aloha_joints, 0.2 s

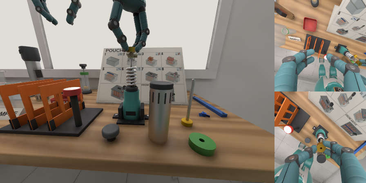R joints 133 52 -79 99 -67 93 -42, 463 -45 220, 1 0 -100, 47 -88 0, 14, tips 0 -16 145, 12 15 146, -12 15 146. L joints 143 59 -91 76 -61 101 -42, 545 155 307, 0 0 -100, 0 -100 0, 31, tips 0 25 145, 12 -23 146, -12 -23 146. Torso joints 392. Base. Camera 189 -16 166, 95 -17 -26, -17 -98 0
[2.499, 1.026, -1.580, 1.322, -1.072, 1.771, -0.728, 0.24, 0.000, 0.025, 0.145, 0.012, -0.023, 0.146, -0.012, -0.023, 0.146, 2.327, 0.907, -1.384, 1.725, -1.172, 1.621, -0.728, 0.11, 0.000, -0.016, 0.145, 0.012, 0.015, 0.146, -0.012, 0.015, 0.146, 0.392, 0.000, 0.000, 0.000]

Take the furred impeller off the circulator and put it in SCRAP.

[2.499, 1.026, -1.580, 1.324, -1.071, 1.771, -0.727, 0.25, 0.000, 0.025, 0.145, 0.012, -0.024, 0.146, -0.012, -0.024, 0.146, 2.278, 0.901, -1.316, 1.733, -1.204, 1.668, -1.212, 0.00, 0.000, 0.002, 0.137, 0.012, 0.002, 0.141, -0.012, 0.002, 0.141, 0.392, 0.000, 0.000, 0.000]
